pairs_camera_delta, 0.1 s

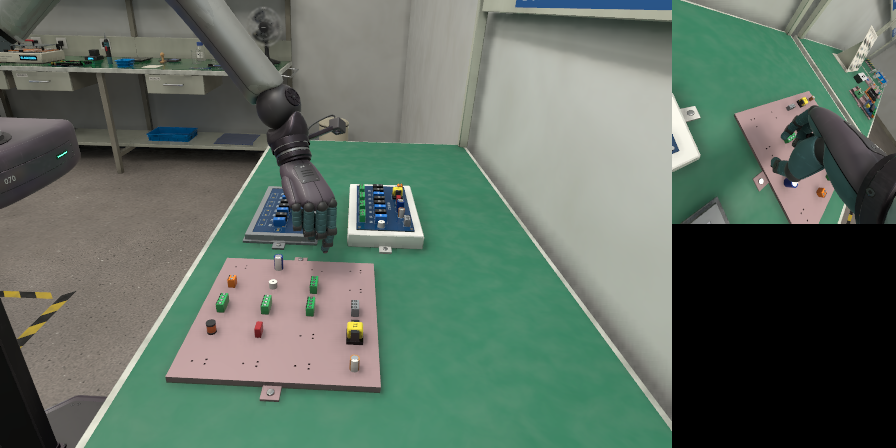R -31 26 761, -1 89 45, 49 39 -78, 19, tips 15 23 124, 15 71 125, 7 44 74, -10 41 66, -21 39 59. Base. Camera 422, 2 -89 -45

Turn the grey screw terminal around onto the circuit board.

position x=+30 y=+29 z=-58 rotation rx=-0.4 ry=+16.5 rz=+8.3 thumb thumb_x=+0 thumb_y=+0 thumb_z=+0 index index_x=+0 index_y=+0 index_z=+0 middle middle_x=+0 middle_y=+0 middle_z=+0 ring ring_x=+0 ring_y=+0 ring_z=+0 little little_x=-1 little_y=+0 little_z=-1 | base forward=+0 left=+0 turn_left=+0.0
